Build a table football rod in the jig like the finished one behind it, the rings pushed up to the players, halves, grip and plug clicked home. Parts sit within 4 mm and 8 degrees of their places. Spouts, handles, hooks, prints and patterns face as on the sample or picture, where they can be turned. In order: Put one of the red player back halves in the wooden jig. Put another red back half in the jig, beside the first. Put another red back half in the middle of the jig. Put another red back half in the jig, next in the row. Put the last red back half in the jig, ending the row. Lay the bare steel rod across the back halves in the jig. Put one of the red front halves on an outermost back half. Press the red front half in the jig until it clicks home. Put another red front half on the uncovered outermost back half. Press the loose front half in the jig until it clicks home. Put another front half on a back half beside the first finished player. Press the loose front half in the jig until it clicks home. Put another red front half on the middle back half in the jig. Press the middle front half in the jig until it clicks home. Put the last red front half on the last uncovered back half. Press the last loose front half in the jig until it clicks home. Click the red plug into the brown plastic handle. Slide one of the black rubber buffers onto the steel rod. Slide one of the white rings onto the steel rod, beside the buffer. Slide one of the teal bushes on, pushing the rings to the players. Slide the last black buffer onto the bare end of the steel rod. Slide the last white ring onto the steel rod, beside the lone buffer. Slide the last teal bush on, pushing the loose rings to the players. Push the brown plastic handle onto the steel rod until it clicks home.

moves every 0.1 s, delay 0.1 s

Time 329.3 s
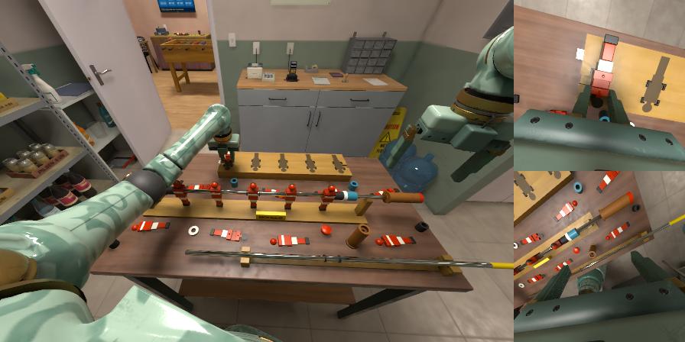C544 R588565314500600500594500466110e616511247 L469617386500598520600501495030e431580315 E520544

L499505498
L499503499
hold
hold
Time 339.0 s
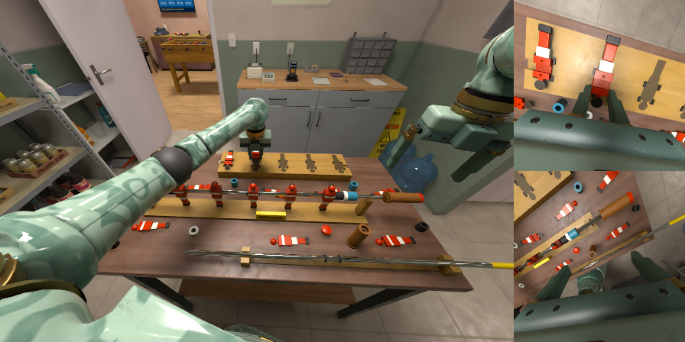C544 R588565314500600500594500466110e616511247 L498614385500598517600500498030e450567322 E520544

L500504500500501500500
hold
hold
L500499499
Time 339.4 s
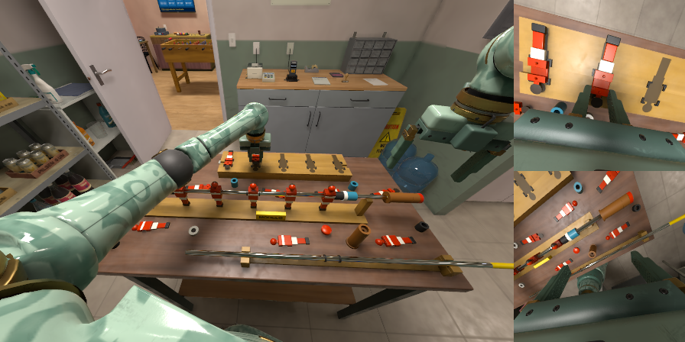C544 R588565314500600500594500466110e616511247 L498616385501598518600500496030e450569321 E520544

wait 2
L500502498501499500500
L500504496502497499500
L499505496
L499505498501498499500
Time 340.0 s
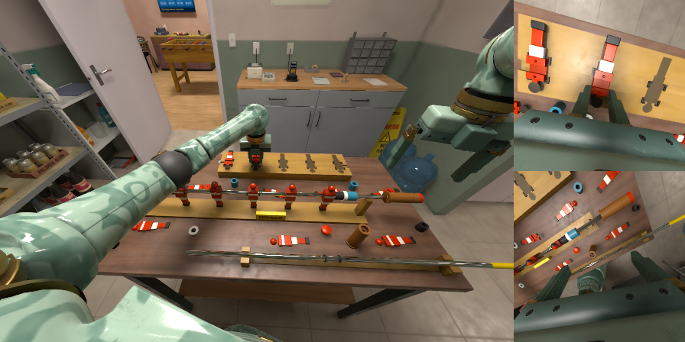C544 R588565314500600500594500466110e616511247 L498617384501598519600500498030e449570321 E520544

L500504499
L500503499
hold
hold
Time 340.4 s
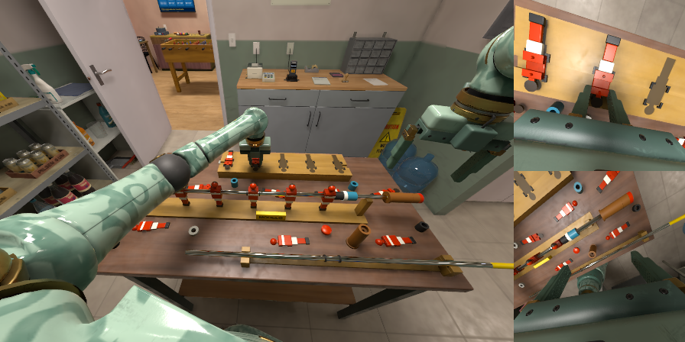C544 R588565314500600500594500466110e616511247 L498619384501598520600499500030e448571320 E520544

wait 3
L500500499
L500502499
L500503499
L500503500
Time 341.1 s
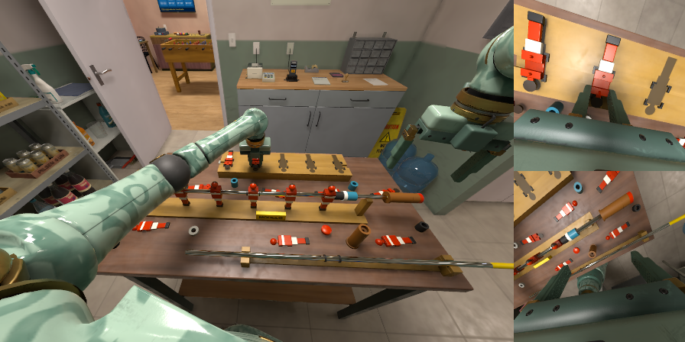C544 R588565314500600500594500466110e616511247 L498619384501598520600499500030e448572320 E520544

L500502501
L500501501
L500500501
L499500501501500501512
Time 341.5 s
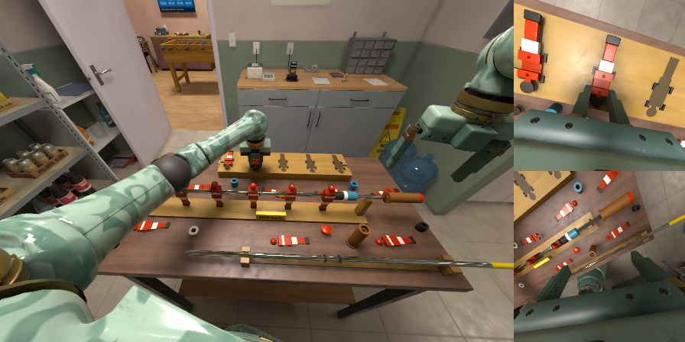C544 R588565314500600500594500466110e616511247 L498621384501598520600499500030e449572320 E520544

hold
L500500501500500500500
L500499500
hold
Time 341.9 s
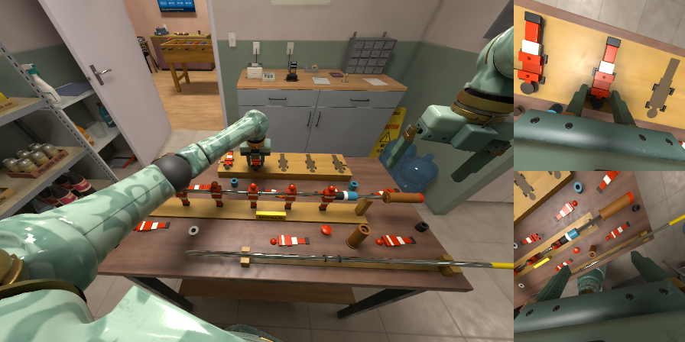C544 R588565314500600500594500466110e616511247 L498621385500598520600500499042e449572320 E520544

hold
hold
L499494500
L499486500
L500476499
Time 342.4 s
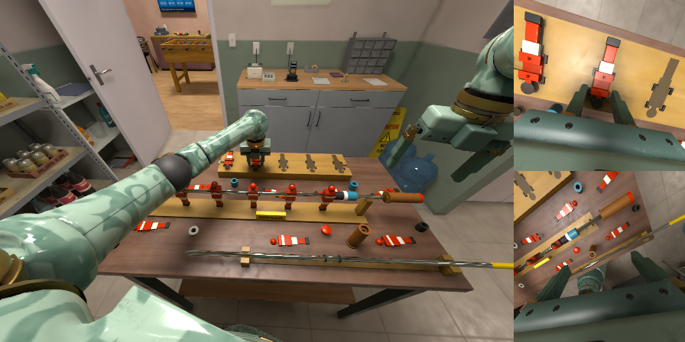C544 R588565314500600500594500466110e616511247 L498620385501598520600500500042e449571320 E520544

L500470499
L500466500
L500467500
L500473499
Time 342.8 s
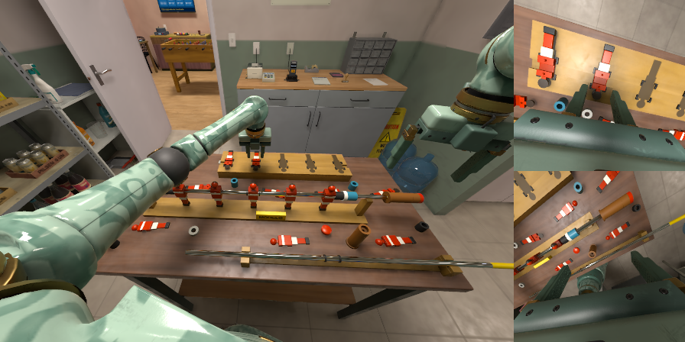C544 R588565314500600500594500466110e616511247 L498608385501598520600499499042e448567322 E520544

L500481499
L499490500
L500496500
hold
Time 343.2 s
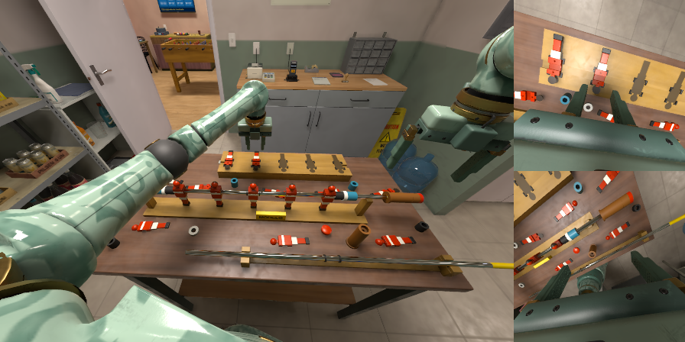C544 R588565314500600500594500466110e616511247 L498600385501598520600499499042e448563323 E520544

hold
hold
B500501505
B500501515
B500502526
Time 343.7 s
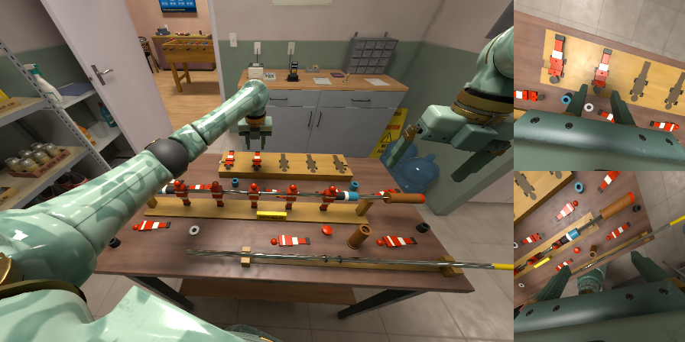C544 R588565314500600501594500466110e616511247 L498599385501598520600500499042e449563324 E520544

B500504536
B500505545
B499505554
B499506562
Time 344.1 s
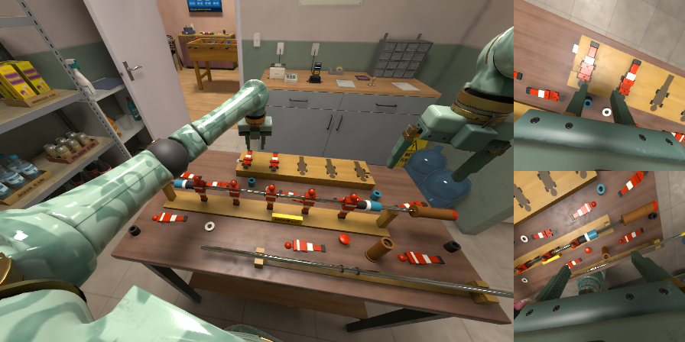C544 R588565314500600500594500466110e617511245 L498599385501598520600500500042e451563324 E520544

B499507568
B499507573
B499507578
B500508579
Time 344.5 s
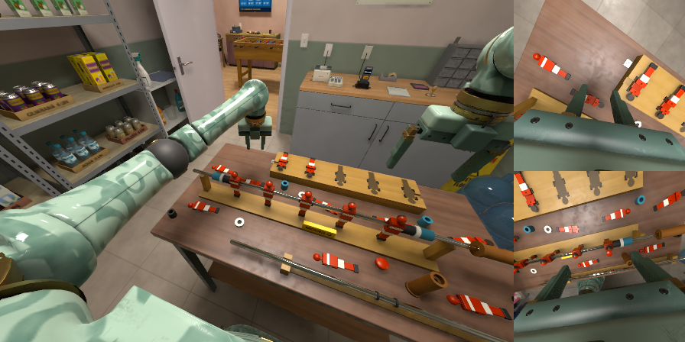C544 R588565314500600500594500466110e617511244 L498600385501598520600499500042e452563324 E520544

B499508581
B499508580
B499508578
B499507575
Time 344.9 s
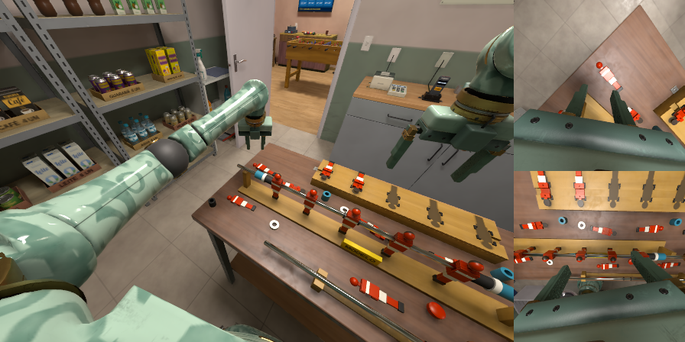C544 R588565314500600500594500466110e617511244 L498599385501598520600499499042e452563324 E520544

B499506570
B500506563
B500506556
B500505548
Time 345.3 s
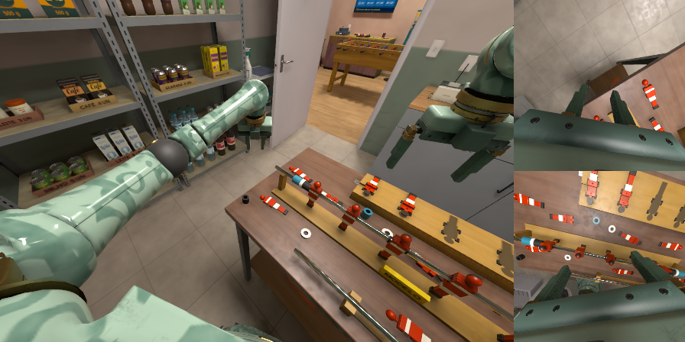C544 R588565314500600500594500466110e617511245 L498599385501598520600499499042e451563324 E520544

B500504540
B500503530
B499502518
B500501508
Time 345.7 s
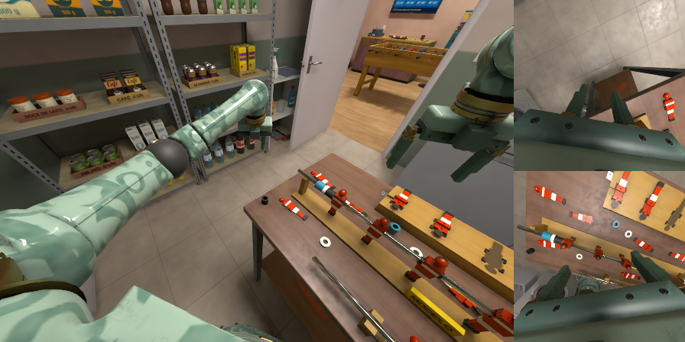C544 R588565314500600500594500466110e616511246 L498600385501598520600499499042e450563323 E520544

hold
hold
hold
hold
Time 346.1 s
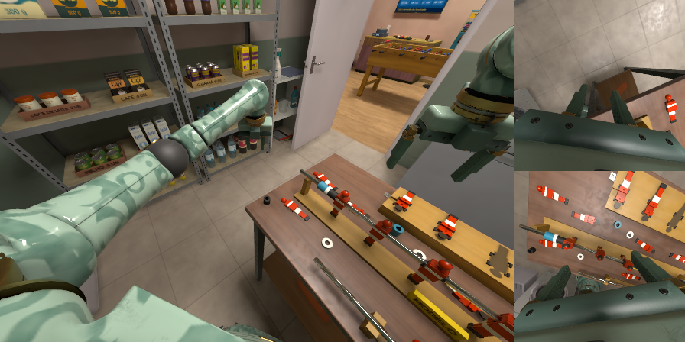C544 R588565314500600500594500466110e616511247 L498600385501598520600499499042e448563323 E520544

E499500
E484502
E455507
E421513
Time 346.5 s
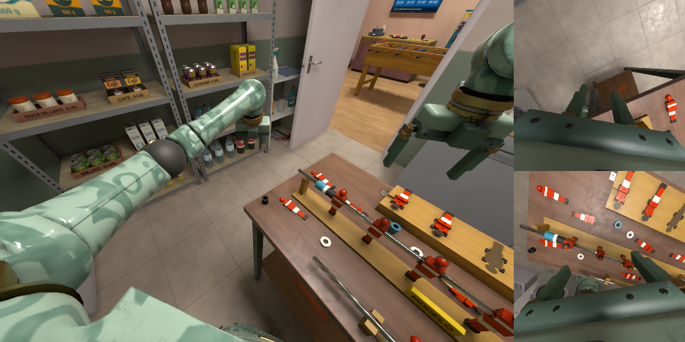C544 R587565315500600500595500467110e616511249 L496599385500598520600499501042e447563322 E519544

E393517
E379519
E383518
E406515
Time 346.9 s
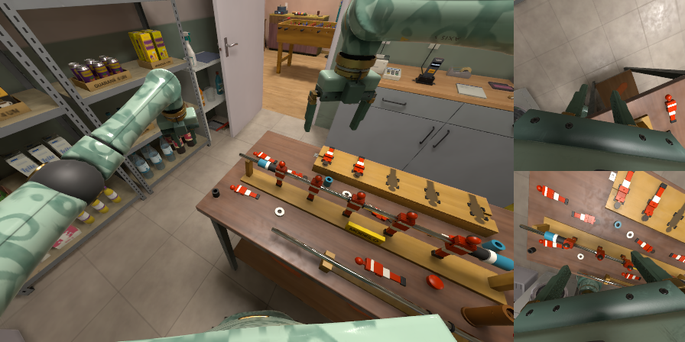C549 R539563346500600500599500513110e594509299 L426598368491598518589499545042e411561291 E492548

E441509
hold
hold
hold
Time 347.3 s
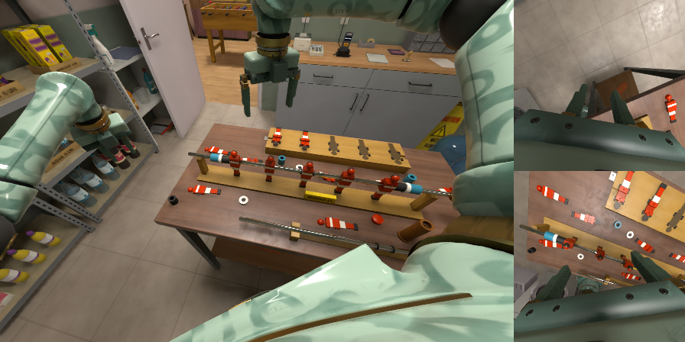C551 R507562353500600500593500538110e573508322 L393597345487598515574499567042e398560266 E477550

hold
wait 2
R510503498500498500460 L503495493
R522506496500495500460 L506489485
R536510494500493500460 L510484474
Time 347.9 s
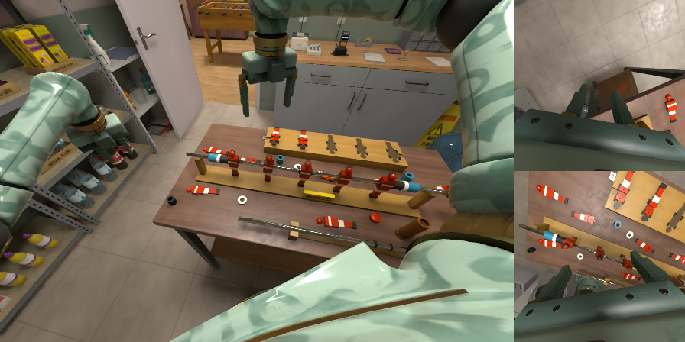C551 R508563353500600500592500540093e574509322 L393596343487598515574499567042e397561264 E477550

R545512493500491500473 L514480465
R551515493500489500500 L516478459
R553515492500488500500 L517478456
R553516492500488499500 L516480457
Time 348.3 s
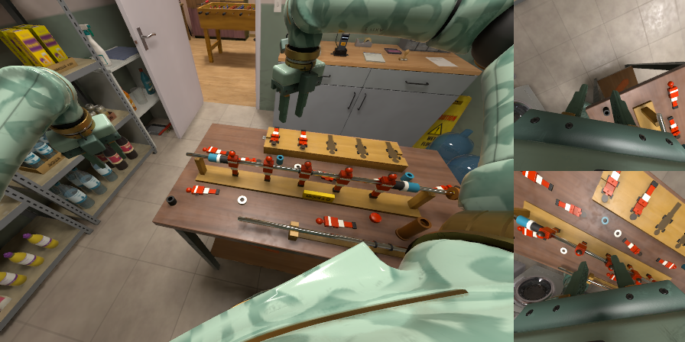C551 R526568351499600501586500551043e591515318 L398588330486598516574499567042e387561256 E477550

R553516492499489499500 L515482460
R554516492499489499500 L511486469
R554516493500489499500 L508490479
R554516493500488500500 L504495489
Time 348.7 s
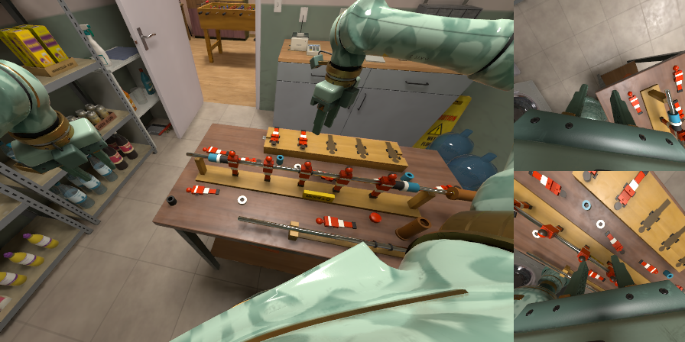C551 R548575347499600500576500565043e609525308 L404581314486598516574499567042e378554247 E477550

R554516493500488500500
R553516493500489499500 L500500499
R553515493500489499500
R553515493499489499500
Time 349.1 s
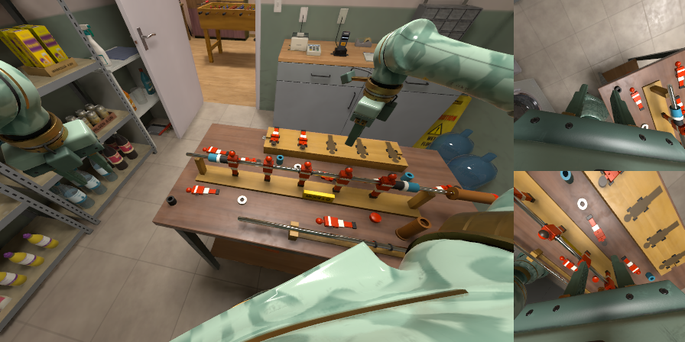C551 R571582344499600501564500577043e622536292 L405580311487598515574499567042e377552245 E477550

R553516492499489499500
R553516493500488499500e511520468
R554516493500488499500
R553515493500489500500
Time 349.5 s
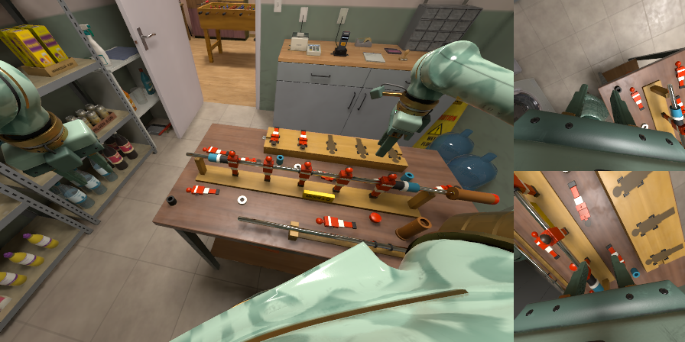C551 R594589341500600500549500587043e629544278 L405580311487598515574499567042e377552245 E477550

R553515493500489499500
R553515493501489499500e502518479
R554516493501489499500e500520483
R553516493500489500500e499516488
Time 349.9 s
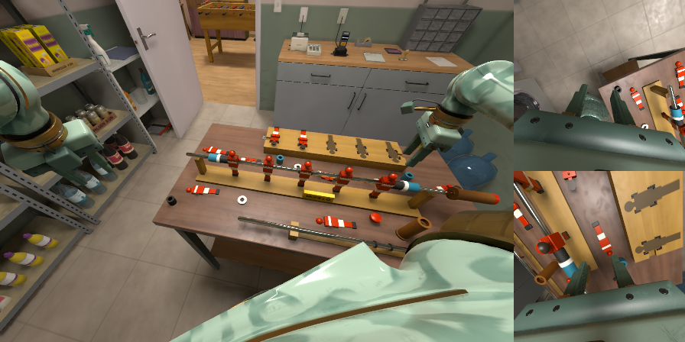C551 R617596337500600500534500594043e631551267 L405580311487598515574499567042e377552245 E477550

R553515493500489499500e498514492
R553515494500489499500e497513496
R553516494500488499500e497511501
R549519494500488499500e497509505
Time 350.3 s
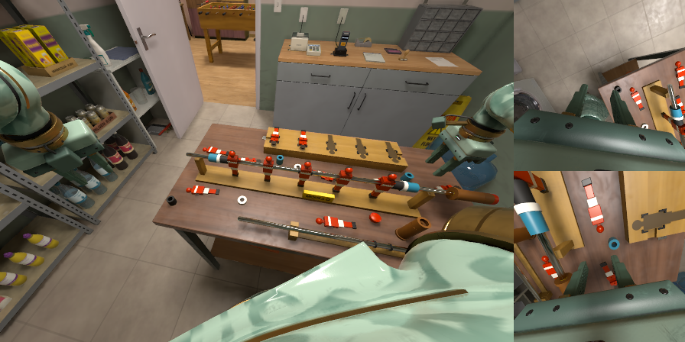C551 R640604334499600500518500598043e630558263 L405580311487598515574499567042e377552245 E477550

R543521495501489499500e496510506
R529520497501492499500e496509506
R516518499501494498500
R506510501
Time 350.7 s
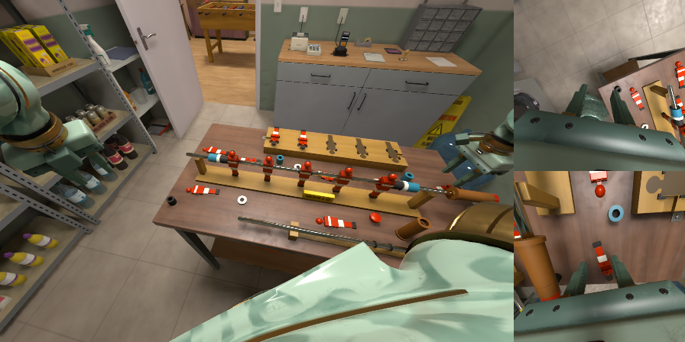C551 R657613331499600500502500600043e628562266 L405580311487598515574499567042e377552245 E477550

R502503501500499499500
hold
hold
hold
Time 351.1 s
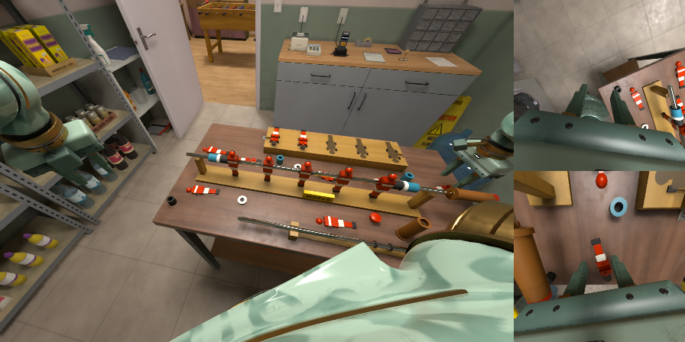C551 R659615331500600500499500600043e628562266 L405580311487598515574499567042e377552245 E477550

hold
hold
R500498499
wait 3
R501506500500499500500
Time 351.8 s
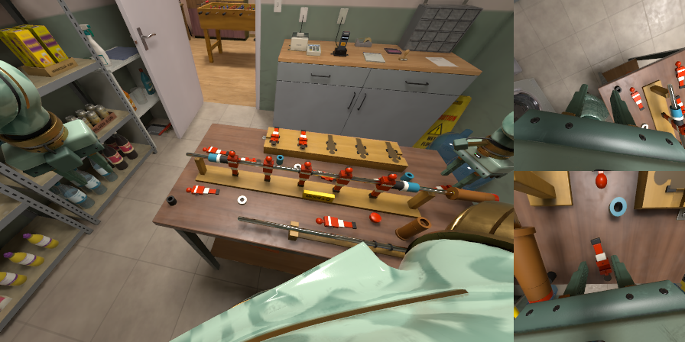C551 R659615331500600500499500600043e628562266 L405580311487598515574499567042e377552245 E477550

R502514500500497500500
R504521499501496501500
R504525499501495501500
R503523499
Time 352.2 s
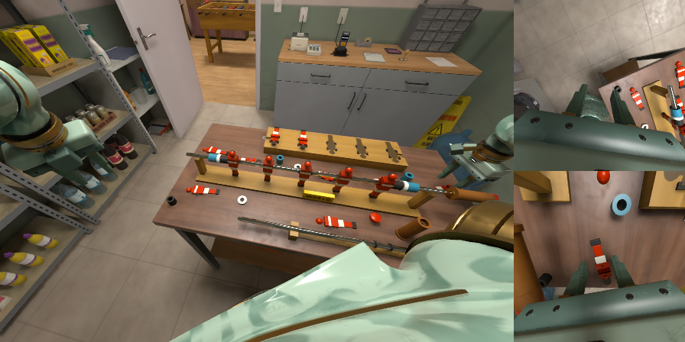C551 R660620331499600500495500600043e628564267 L405580311487598515574499567042e377552245 E477550

R501517500e496509502
R500511500
R499506500
R500502499
